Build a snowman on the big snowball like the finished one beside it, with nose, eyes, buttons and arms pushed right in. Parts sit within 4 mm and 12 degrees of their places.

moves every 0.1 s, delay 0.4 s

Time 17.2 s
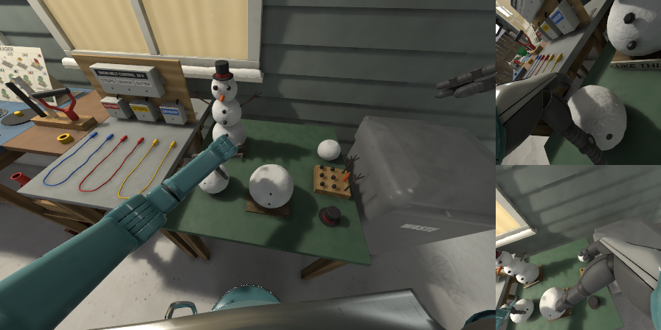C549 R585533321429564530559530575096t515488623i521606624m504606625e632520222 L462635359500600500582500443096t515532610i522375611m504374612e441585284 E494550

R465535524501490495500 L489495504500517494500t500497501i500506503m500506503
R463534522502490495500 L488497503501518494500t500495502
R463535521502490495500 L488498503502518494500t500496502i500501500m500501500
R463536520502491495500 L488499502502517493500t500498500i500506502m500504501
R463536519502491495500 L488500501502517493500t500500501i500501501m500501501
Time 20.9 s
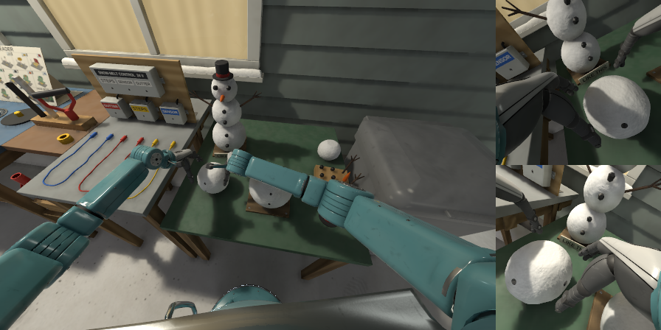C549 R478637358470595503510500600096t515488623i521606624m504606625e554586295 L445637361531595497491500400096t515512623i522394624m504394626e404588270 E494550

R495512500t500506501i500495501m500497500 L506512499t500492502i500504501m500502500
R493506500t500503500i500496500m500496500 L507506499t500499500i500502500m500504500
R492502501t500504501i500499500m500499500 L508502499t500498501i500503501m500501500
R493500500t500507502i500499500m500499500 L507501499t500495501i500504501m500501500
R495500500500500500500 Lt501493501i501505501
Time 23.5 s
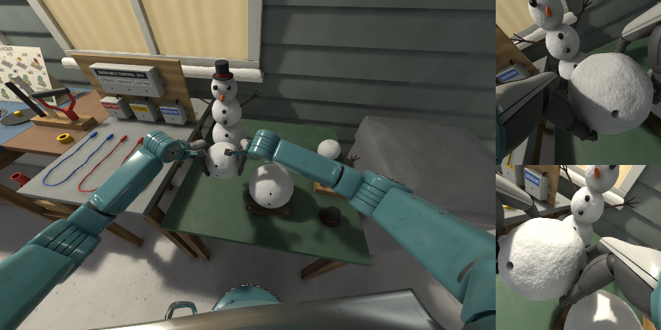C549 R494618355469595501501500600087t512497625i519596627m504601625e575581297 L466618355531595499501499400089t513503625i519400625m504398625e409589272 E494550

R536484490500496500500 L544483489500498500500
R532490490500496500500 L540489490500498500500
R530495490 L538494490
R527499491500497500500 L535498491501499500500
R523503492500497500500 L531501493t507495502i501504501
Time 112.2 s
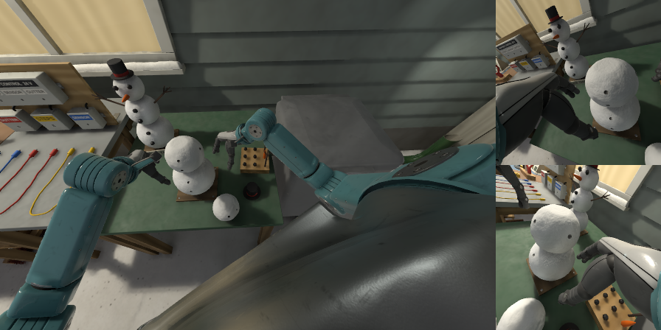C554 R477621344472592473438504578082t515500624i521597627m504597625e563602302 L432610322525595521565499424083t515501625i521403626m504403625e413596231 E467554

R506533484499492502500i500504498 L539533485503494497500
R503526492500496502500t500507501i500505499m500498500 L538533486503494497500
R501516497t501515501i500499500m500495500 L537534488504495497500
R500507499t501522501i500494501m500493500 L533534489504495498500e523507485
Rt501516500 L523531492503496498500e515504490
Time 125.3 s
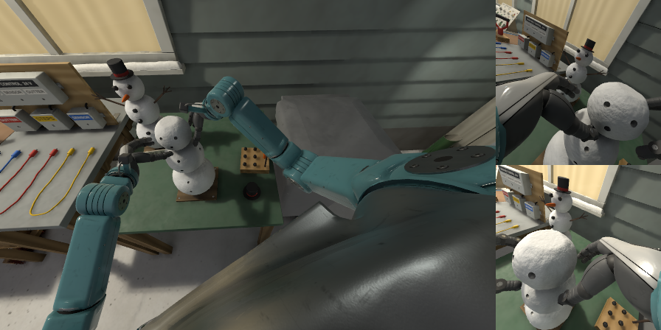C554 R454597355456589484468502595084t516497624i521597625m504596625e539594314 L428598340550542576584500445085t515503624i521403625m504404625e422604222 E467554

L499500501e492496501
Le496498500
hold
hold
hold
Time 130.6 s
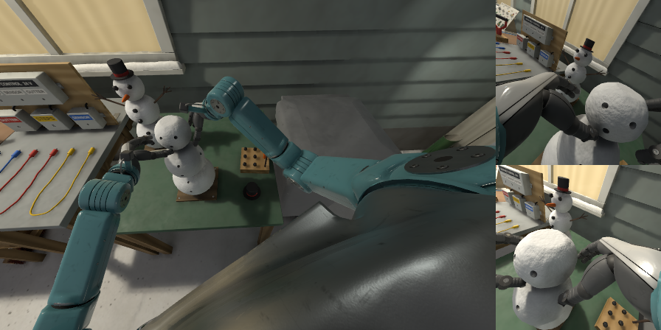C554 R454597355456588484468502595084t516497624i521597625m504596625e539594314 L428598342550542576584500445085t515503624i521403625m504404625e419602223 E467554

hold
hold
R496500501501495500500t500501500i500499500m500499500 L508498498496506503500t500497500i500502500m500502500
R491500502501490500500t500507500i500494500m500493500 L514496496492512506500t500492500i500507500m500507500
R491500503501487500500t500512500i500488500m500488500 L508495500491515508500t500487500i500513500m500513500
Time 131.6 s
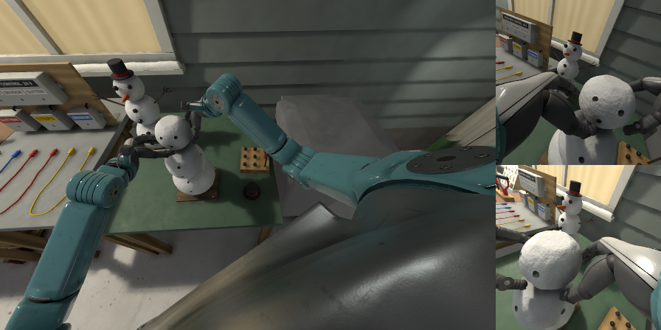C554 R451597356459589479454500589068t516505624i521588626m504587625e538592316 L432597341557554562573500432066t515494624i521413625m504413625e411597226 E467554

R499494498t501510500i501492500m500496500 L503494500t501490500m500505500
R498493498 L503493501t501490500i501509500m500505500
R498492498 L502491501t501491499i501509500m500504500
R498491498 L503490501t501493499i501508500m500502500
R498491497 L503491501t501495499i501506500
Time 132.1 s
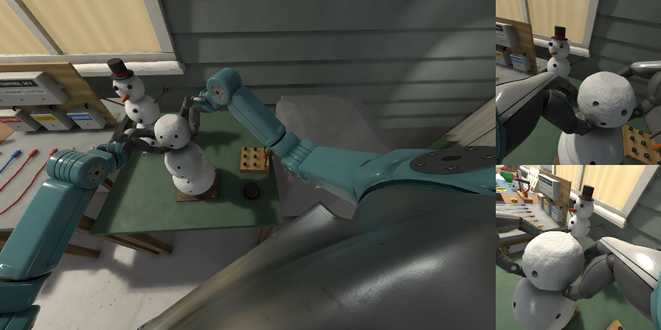C554 R450596357463589473443501582060t514510625i519587625m504584625e537589319 L431596343560565547562500421057t515488624i520415625m504415625e403587232 E467554

R498493498 L503493501t502497500i501505500m500499500
R498496498 Lt502499500i501504500m500498500
L503498501t502499500i501503500
Lt501499500m500498500
Lt501499500i501502500
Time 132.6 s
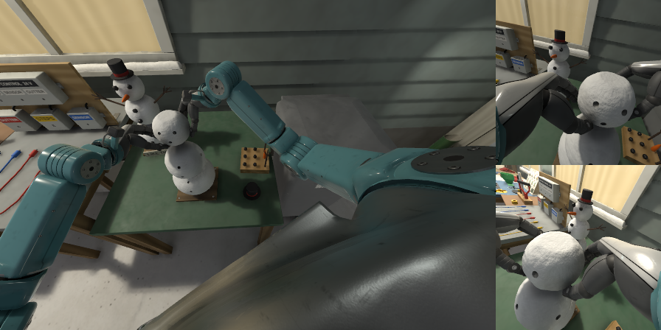C554 R449592357463589473443501582059t514511625i519587625m504581625e537587321 L431593343560565547562500421054t514487624i520416625m504420625e402586233 E467554

R498499498
Lt502496500i501504500m500501500
Lt502494500i501506500
Lt502493500
R500499497 L504499500t502495500i501505500
R506499491500499501500 L511499494t502497500i501504500
R513499485500497501500 L519499486500499500500t501498500i501503500m500499500e503507493
R520499479500496500500 L527500479500497500500t501499500e506512490
R525500474500496500500 L532500475501497499500i501502500e510516489
R528500472500496500500 L534500473501497499500i501503500e513517488
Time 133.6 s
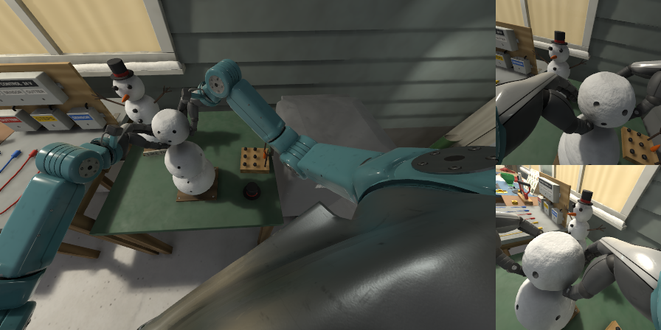C554 R450591357463589473443501582059t514511625i519587625m504581625e536587321 L431592343560565547562500421055t514487624i520416625m504418625e402586234 E467554

R529500472499496500500 L535499472500497499500t502496500i501504501m500501500e515516490
R529500472499495500500 L536498472500496499500t502495500i501505501e517516492
R528500472499495500500 L536499472500496499500t502494500
R528500472500495500500 L535499472501497500500
R528502471500495500500 L535501473501497499500t502495500
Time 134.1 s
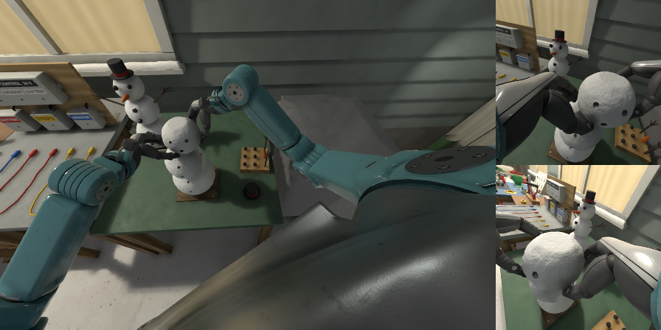C554 R459591348463589472439500579059t514511625i519587625m504581625e547592317 L442592334558565550565500424056t514488624i520416625m504417625e405592228 E467554

R527507472499496500500 L534506474501497499500t502496500
R525513474499496500500 L532512475500497499500e522515487
R520522479499495500500 L526520480500497499500t502497500e518513483
R514530484 L520528486501497499500i501504500e514511478
R507536490499497499500 L513534492
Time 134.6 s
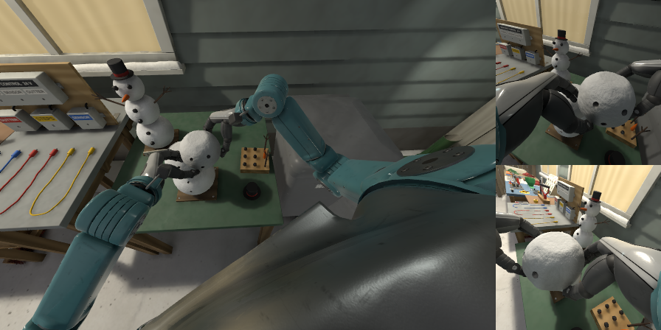C554 R477591333466589470433500574059t513511625i519587625m504581625e562596312 L460592318553565554571500430055t514487624i520416626m504418625e415600223 E467554

R502538494 L507537496500499498500
R499539497500498500500 L503538500
R498538498500498500500 L502538501e503503484
R498538498 L502537501501499499500e503503487
R497539498500498500500 L502537501e505503489
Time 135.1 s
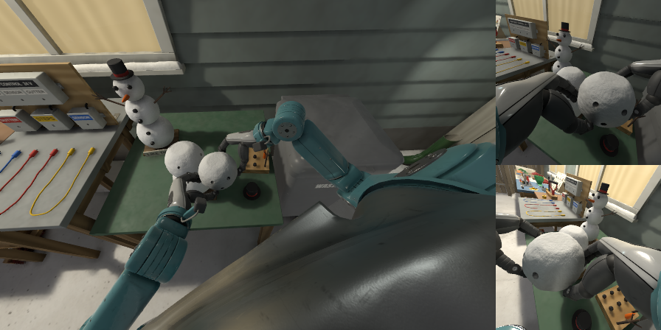C554 R486604325468589467429501570059t513511625i519587625m504581625e576600300 L471605308550565557575501434055t514487624i519416625m504418625e423607213 E467554

R497539499 L502537501501499499500e506503490
R497539499 L502538502e508503492
R497538499500499499500 L502538502501499498500e509503494
R497539498500498499500 L502537501
R498539498 L502537501
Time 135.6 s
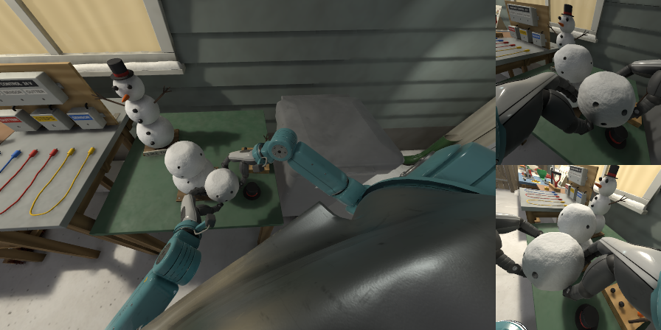C554 R486624325470589466427501568059t513511625i519587625m504581625e579602291 L471625308550564558576499435055t514487624i519416625m504418625e425609205 E467554

R498539498 L502537501500499499500
R497538499499499500500 L502537502
R497537499499498500500 L502536502501499499500e515503503
R497532499 L502531502
R498526498500499500500 L502524501
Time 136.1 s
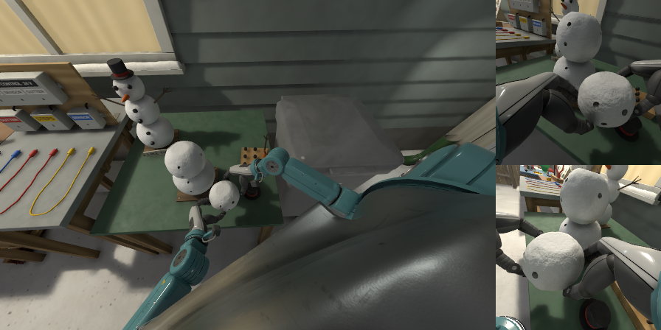C554 R486645326472589466426502567059t513511625i519587625m504581625e578604286 L471646308550563559577498437055t514487624i520416625m504418625e430610201 E467554

R498516498 L503514501500500499500
L503505501
R499502498t502510499i502490500m500498499 L503500501
L503499501
hold
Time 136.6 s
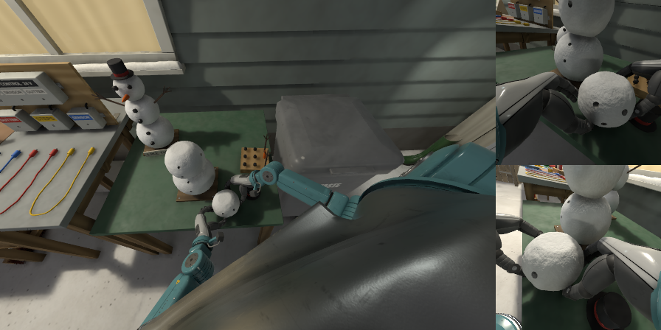C554 R485662326472589465425503566058t514511625i519587625m504581625e574606286 L470664309549563560579498438055t514487624i520416625m504418625e437612202 E467554

hold
hold
R498503497 L503502502
R498507497 L503505501500500500500
R498509497499499501500 L503506501
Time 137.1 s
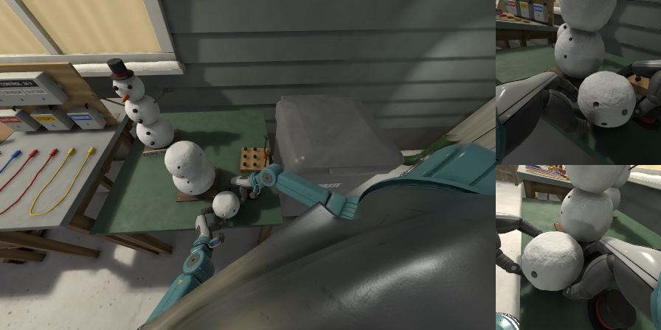C554 R485664326472589465425503566057t514512624i520586625m504580624e574606286 L470666308549563560579498439055t514487624i520416625m504418625e438612202 E467554

R499509498t503508500i500491500 L503505502500501500500
L503503502500501500500
R498502497499500500500t502506500i500494500 Lt501498500i501503500
Rt500502500i501498500 L502499501t500499500i500501500
R498500497t499500500i501501500m500501500 Lt500501500i500499500m500499500
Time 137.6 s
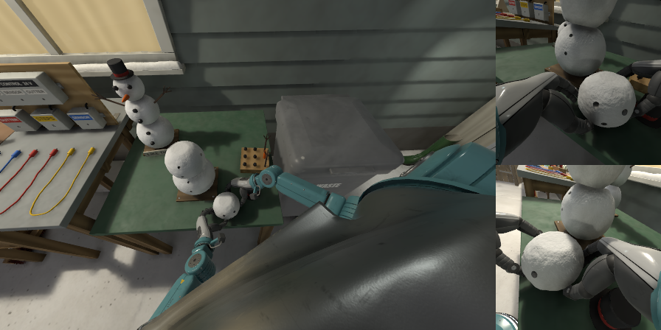C554 R485667326472589464424502565056t514512624i520586625m504580624e573606286 L470668308548564560579498439055t514487625i520416625m504418625e440612203 E467554

Rt500499500i501502500m500502500 Lt500501500i500498500m500498500
Rt501498500i501502500m500503500 Lt500502500i500498500m500497500
Rt501498500i501502500m500503500 Lt500503500i500497500m500497500
Rt502493500i501506500m500507500 Lt500508500i501494500m500494500
Rt502488500i501512500m500513501 Lt501512500i502487500m500489500
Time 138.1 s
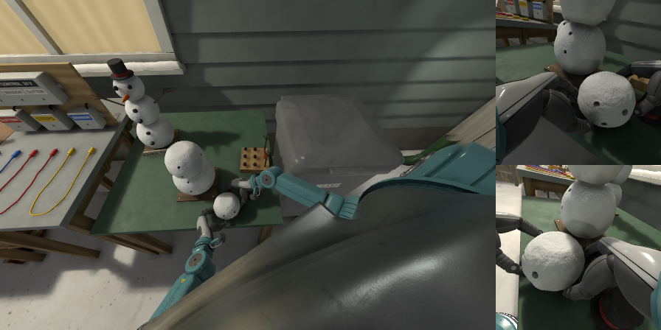C554 R485668326472589464425503566059t513510624i519588625m504580624e572606286 L470669309548564559579498438056t514488624i519415625m504418625e440612203 E467554

Ri502512500m500512501 Lt501512500i503486499m500489500
Ri502509499 Li503488499m500493500
Ri501500500m500503500 Li501499500
Ri500495500 Li499505501
Ri500494501 Li499507501
hold
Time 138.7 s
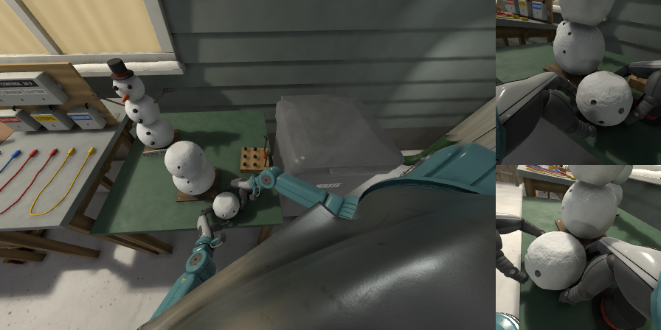C554 R485668326472589463424503565082t515500625i521600625m504593625e572606286 L471669309549564559579498438080t514499625i521402625m504406625e440612203 E467554

Ri500498500
R502500502 L499500498
R503500504 L497500496
R504500505 L495500494
R505500506 L495500494
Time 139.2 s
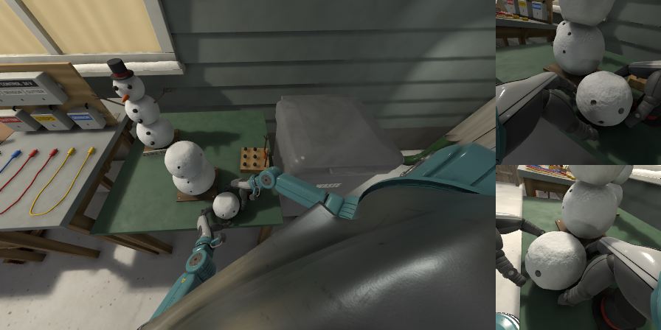C554 R485668326472589463424503565085t515497624i521597626m504596625e572606286 L471669309549564559579498438084t515503625i521403626m504404625e440612203 E467554

R504500505 L496500495
R503500504 L498500497
hold
hold
hold
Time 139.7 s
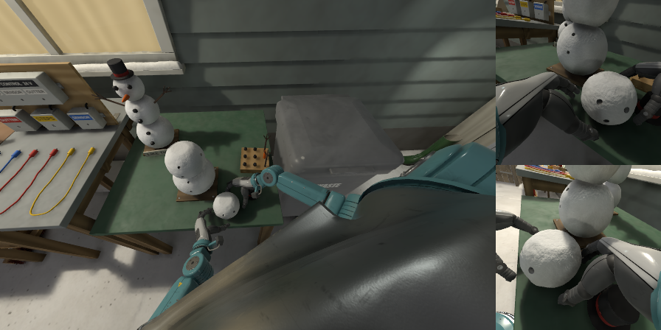C554 R486668327472589463424503565084t515497624i521596625m504596625e573606287 L469669307549564559579498438084t515503625i521404626m504404625e439612201 E467554

R500488500 L500488500e491499499
R499475501t500497500i500503500m500503500 L498475500500500501500t500503500i500497500m500496500e484497498
R497463505500502499500t500493500i500508500m500508500 L489464503497499504500t500507499i500493499m500492500e476495501
R494457509500505498500t500498500i500502500m500503500 L479459506495499507500t500502500i500497500m500497500e471493506
R491453516500508497500t500495499i500505499m500506500 L470459509493500509500t501505499i500495499m500494500
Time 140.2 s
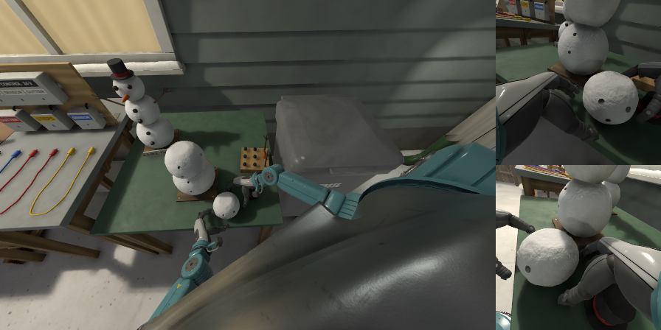C554 R487668328472589463424503565084t515497624i521596625m504596625e573606288 L469668306549564559579498438084t515503625i521404626m504404625e438612200 E467554

R488452520500510497500t501496499i500504499m500505500 L463462511491501509500t501504499i500496499m500495500
R485452522501511497500 L460463513490502509500
R483453522502511496500 L459464515491503509500m500498500e465481524
R482453521502512496500 L459465517491503508500t500501500e466478526
R480454520503512497500 L459465518491504508500e468475527
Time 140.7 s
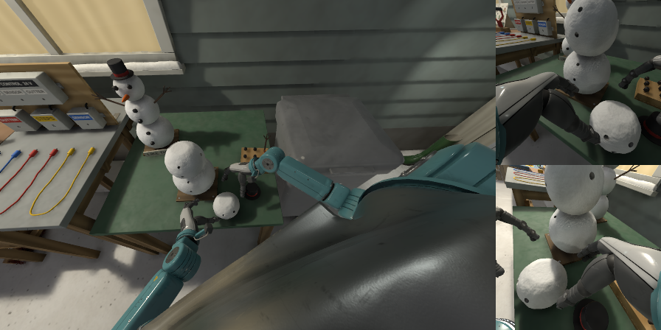C554 R484646334472590466430505572096t515491624i522602625m504603626e575604290 L458649309541573554579501439096t515509624i521397625m504397625e426609202 E467554

R477455518504512497500 L462463521492506507500e471473528
R474455515504513497500 L467461524492509506500e474470530
R469459510504513498500 L473460527493512506500e478468532
R467466505505511498500 L480460530494514506500e482467533
R474485502504508498500 L489464529495516505500
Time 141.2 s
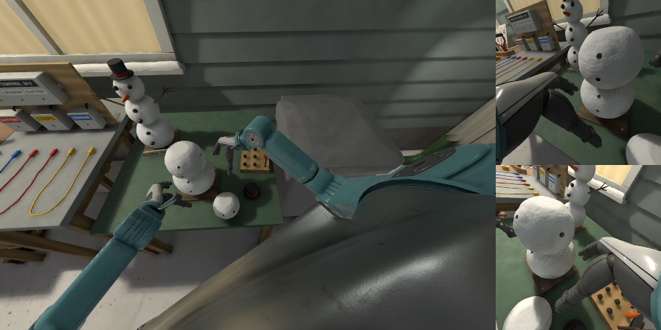C554 R475621345471593476448505585096t516488623i522606624m504606626e562603300 L436630316531587539575503434096t515513623i521395624m504394625e408598215 E467554

R483502500502505499500 L496469527496518504500
R492508499501502500500 L502476524497519503500
R497505500 L504483521498518503500
L504497515499514502500
R500501500500500500500 L503508510499509501500
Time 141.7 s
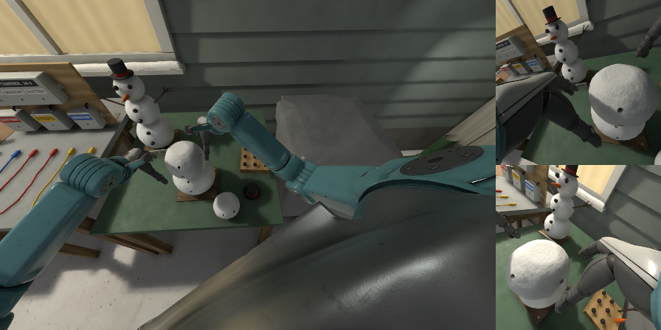C554 R460606350471595488466501594096t516488623i522606624m504606626e541599308 L425611330529593521556501417096t515512623i521395624m504394625e397582232 E467554

L502510505500505501500
L500505501
hold
L500501500
hold
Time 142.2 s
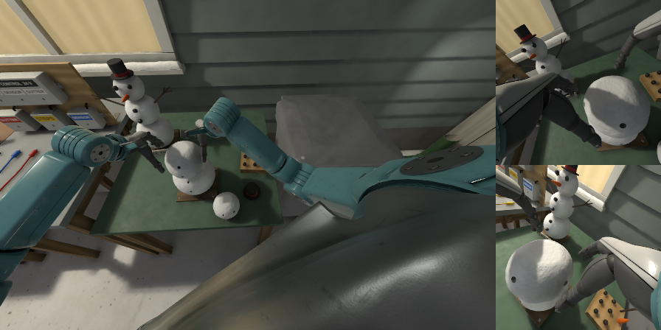C554 R459608350471595490467500594096t516488623i522606624m504606626e539599307 L427607339529595510533500406096t515512623i521394624m504394625e398574242 E467554

hold
hold
R500512499 L500511499
R500523499t500502501i500499501m500498500 L500523499499500500500t500498501i500501501m500502500
R500528500t500503501m500499500 L501528499t500495501i500501500m500501500
R499526500t500506502i499497501m500498500 L501527500t500492502i500503501m500502500
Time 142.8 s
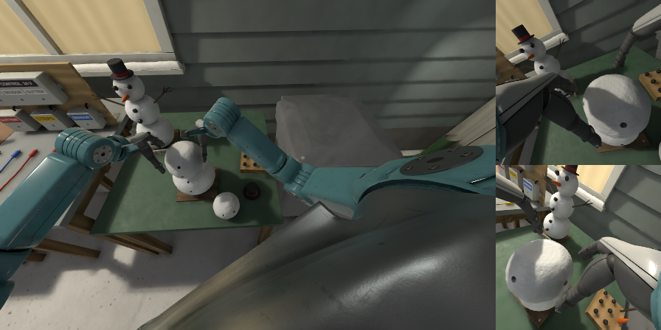C554 R459608350471595490467500594096t516488623i522606624m504606626e539599307 L427608339529595511533500405096t515512623i521395624m504394625e398574242 E467554

R498523499t500503501i500497501m500497500 L502523501t500498501i500503501m500504500
R496517498t499503501m500499500 L504517501t500496501m500502500
R493509498m500499500 L507509502t499500500i500499500m500502500
R491503497t499500500i500501500e497498502 L509503503t500499500i500498499
R493500497t500504501i500499500m500498500e499497504 L507500502t500495501i500501500m500502500
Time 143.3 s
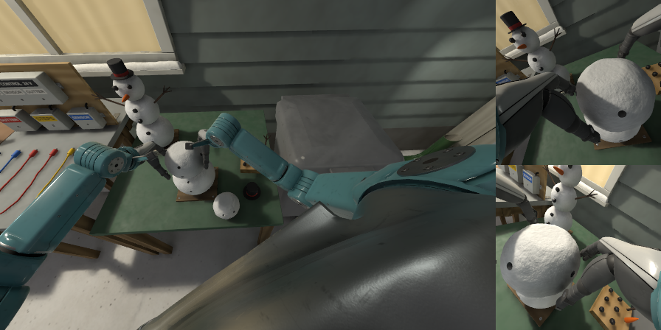C554 R458620349471595489467500594096t516492624i521603625m504605625e542602304 L427620339529595510533499405094t516506624i521399626m504395625e400578241 E467554

R496500498500500501500t501507502i501496501m500497500 L505500501t500493501i501503501m500503500
hold
Lt501496501i503505502
Rt503506501 Lt502498501
hold
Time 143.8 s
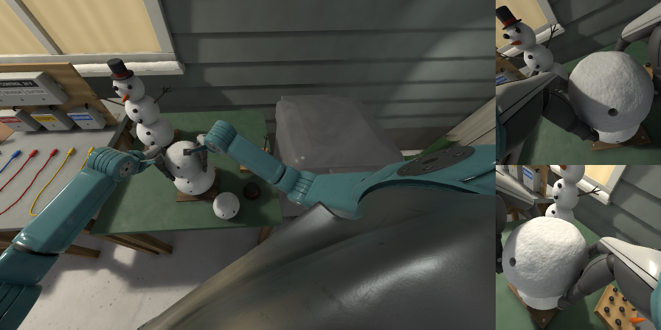C554 R456623349471595490468500595094t513493625i519602625m504602625e541602303 L429623339529595510533500406091t514504625i519398625m504398625e403580241 E467554

hold
R497499498 L504499500t502495501
R497494498 L504494501
R497488499 L504489502
R495486505500498500500 L502487506501500499500
R493489510 L501489511
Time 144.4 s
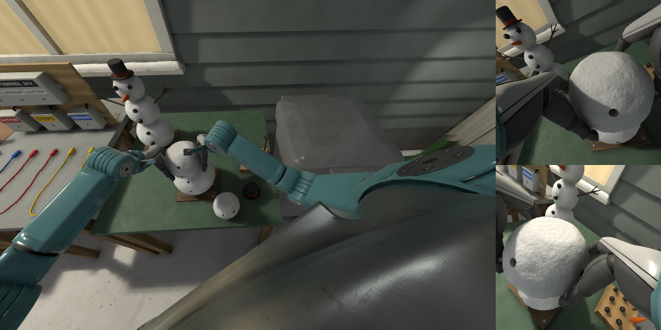C554 R456623349470595490468500595089t513497625i519601625m504600625e542603303 L429623340529595510534500406090t514504625i519397625m504400625e403581241 E467554

R491492514501498500500 L499492514500499500500e503490513
R492495514500497501500 L499494514
R494496509 L501496511
R496497504 L503497506501500500500
R496497500501499500500
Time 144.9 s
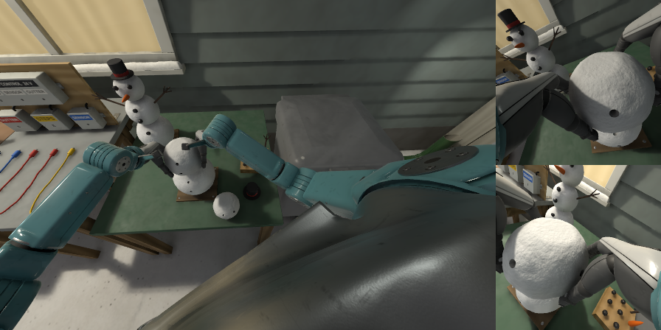C554 R455620351471595489467501594089t513497625i519601626m504600625e540601305 L429620342529595510535500406089t514503625i519398625m504400625e403579243 E467554

hold
Rt504502501
Lt504497501i501504501
hold
hold
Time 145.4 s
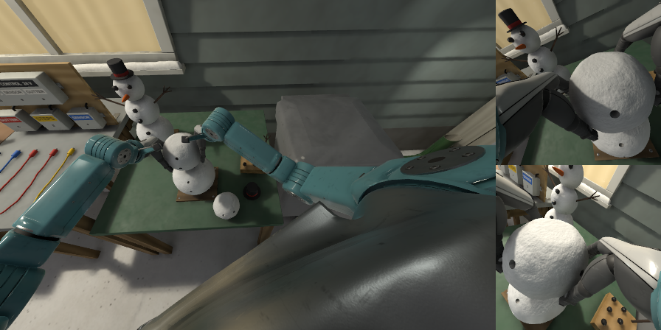C554 R454619356471595489465500594089t513497625i519601626m504600625e538599308 L427619346529595511537499407088t513503625i519398625m504400625e404577246 E467554

R497503499499499500500 L504502502500501500500
R497508500498498501500 L505506502499500500500
R498509500 L505507502
R498505499 L505504501
R497502498 L504502501
hold
R497499498
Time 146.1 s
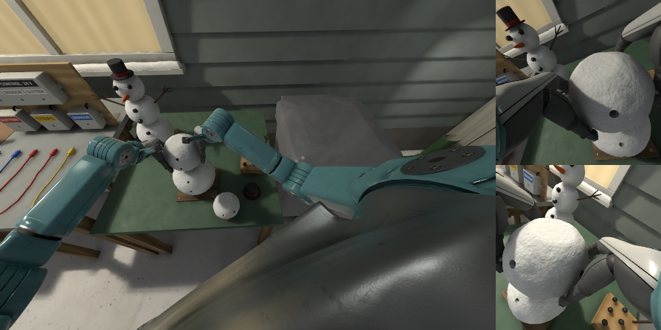C554 R453621356471595488464501593090t513496625i519601626m504600625e538599308 L427621346529595510537499407088t513503625i518400626m504400625e405577247 E467554

Rt505504501i501497501
hold
hold
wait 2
R497498497 L504499500
hold
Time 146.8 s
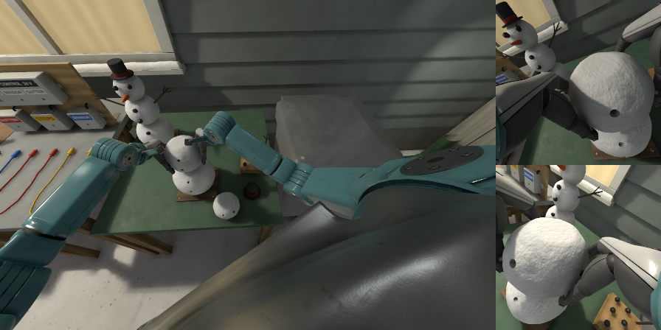C554 R454623356471595487464501593090t513496625i519601625m504600625e539599307 L427623346529595510537498407088t514503625i518400626m504400625e406577247 E467554

hold
hold
R496499497
hold
hold
hold
L503498500500500500500
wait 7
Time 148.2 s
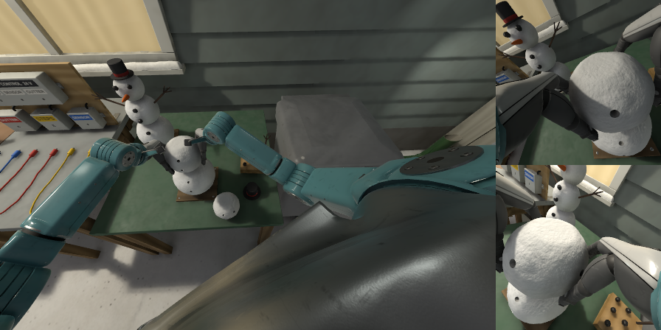C554 R453623356471595487464501593090t513496625i519601625m504600625e539599307 L427623345528595510538498407088t514503625i518400626m504400625e406578247 E467554

hold
R497498498500499500500
R497498499 L505499501
hold
L504498501500500500500
hold
L504499501
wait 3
R501502499t502501501i501498501 L500502499t502498500i501502500
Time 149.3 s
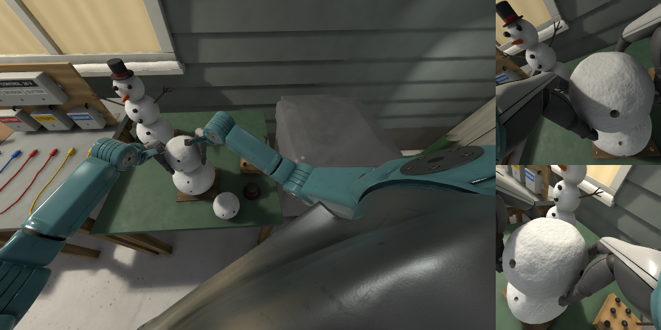C554 R453623356471595487463501593090t513496625i519601626m504600625e539599307 L427623346528595509538498408088t514503625i518400626m504400625e406578247 E467554

R505506501t501500500i500499500 L496506497t499500500i500501500
R507507502t499499500i500501500m500501500 L494507497t499501500i500499500m500499500
R507505503t499498499m500502500 L493504498t499505499i500495499m500495500
Rt500495499i500507498m500505500 L495501498t501507498i501495499m500493500
R502500501t501494498i501505498m500505500 Lt501507498i502496499
Rt501494499 Lt501506498
Rt501496499i502502500
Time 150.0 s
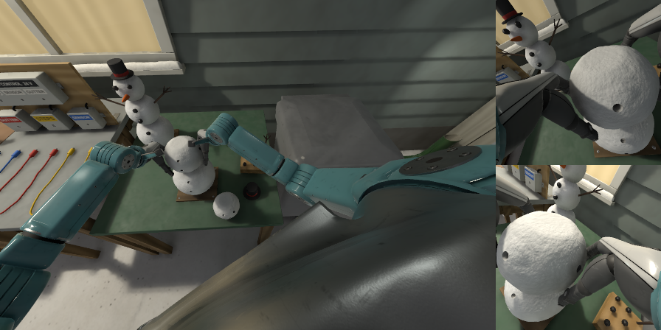C554 R455625357471595487463501593090t514495625i519599626m504601625e541600307 L425625345528595510538498407089t513503625i519399626m504400625e405578246 E467554

Lt501502500
hold
hold
hold
R500488500 L500488500
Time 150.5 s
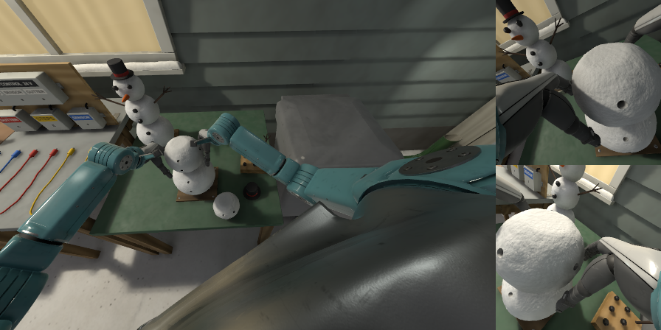C554 R456625357471595487463501593096t515488623i521605624m504606626e541600307 L425625344528595510538498407096t514512623i521394624m504394625e405578245 E467554

R503478499500499500500t500503501i500499501m500498500 L499477499500499500500t500496501i500503501m500503500
R517481498498494501500t500505501i500494501m500495500 L496478492500493499500t500494501i500505501m500505500
R532493495496489501500i500490501 L494488483499487498500t500494501m500505500
R538509489496486502500t500505501i500496501m500496500 L497502475499483498500t500494501i500506500m500505500
R535521483496483502500t500505500i500500499m500495500 L502513470500482498500m500505500
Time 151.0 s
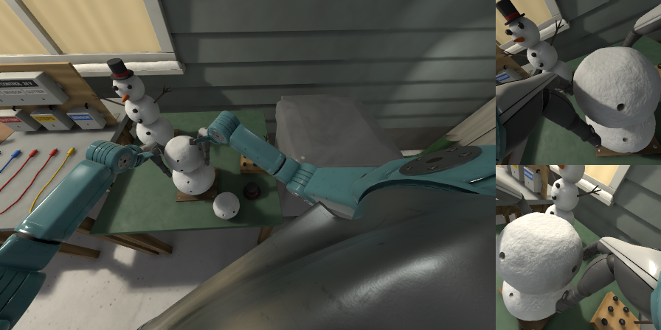C554 R456622357471595487463501593096t515488623i521606624m504606626e541600307 L425622344528595510538498407096t515512623i521394624m504394625e404578245 E467554

R529527477496482503500t500504500i500500499 L513522466501483498500m500505500e501522475
R524528474497482504500t500503501i500499500m500499500 L523526465501484498500
R521529471497482504500t500501500i500499500m500499500 L532527467501486499500
R518529470498483504500t500500499i500499500m500499500 L539525470502488499500
R516531469499483504500t500500499 L544522473503490498500t500502499i500503500m500501500
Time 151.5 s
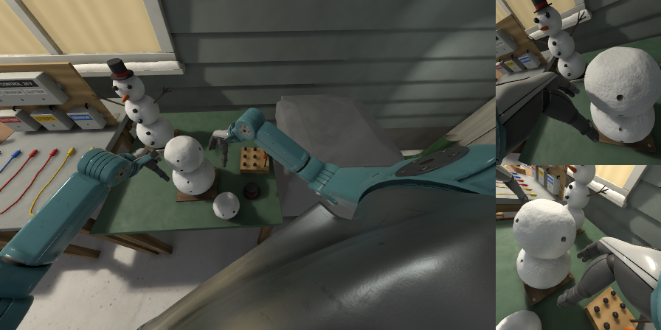C554 R472625351473593475442505581088t515496625i521599626m504599625e557600307 L424621333528594517560496420087t515504624i521403625m504401625e401582237 E467554

R514531471499484504500 L546521476504491498500t500497501i500505501m500503500e527523488
R510529480500489503500 L548519478504492499500t500499499i501500500m500499500e530521491
R505526489500494502500 L549518480504493499500m500499500e534520493
R502517495500497501500 L549518482504493498500t500501499e536519493
R500507499 L545520484504493498500e535516493
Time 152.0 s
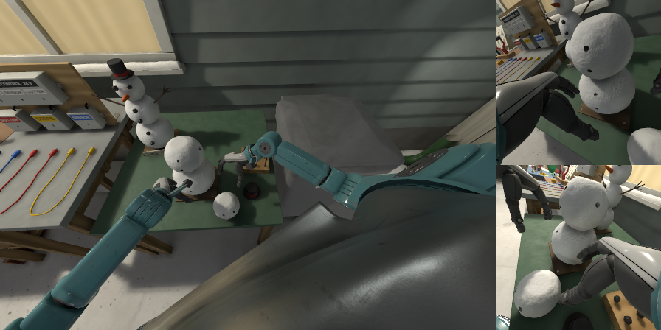C554 R483640335476590463419502559084t515498624i521596626m504597625e573601300 L443634317526593527577497436084t515504625i521405625m504404625e410596226 E467554

R500502500 L532522488503495499500e527511494
L518522493502497499500e517506495
L507516498
L502508499
L500502500
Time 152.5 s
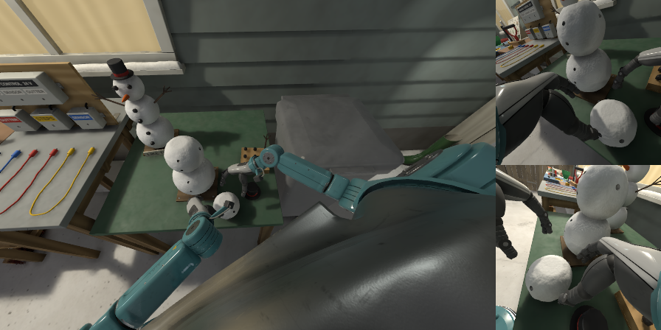C554 R485649330476589461414500551084t515498624i521596626m504597625e576601297 L468644308524589538585500447084t515503624i521404625m504404625e427606222 E467554

hold
hold
hold
hold
hold
R500510500 L500509500
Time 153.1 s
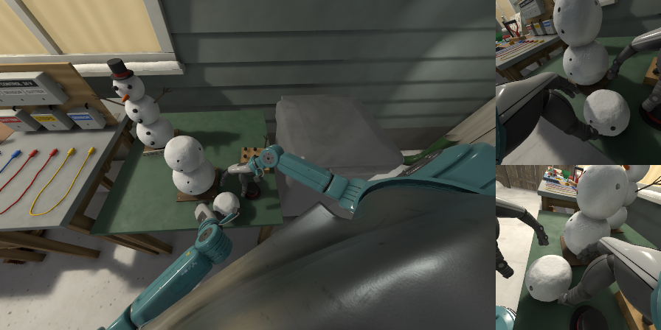C554 R485649330477589461414500551084t515498624i521596626m504597625e576601296 L471649307524589539586500449084t515503624i521404625m504404625e432608220 E467554

R500519500m500499500 L499519500
R499526500 L499526500499500501500
R499528500t500502500i500498500m500498500 L500529500t500497500i500502500m500503500
R500527500t500505501m500499500 L501528500t500495500i500504500m500502500e505501501
R500524500t500508501i500496501m500498500 L501523501t500497500i500503500m500502500e504500503
R499519498t500503500i500497500m500496500 L500517502t500498500i500502500m500501500
R498513496t500502500i500499500m500499500 L502513503t500494500i500505500m500504500
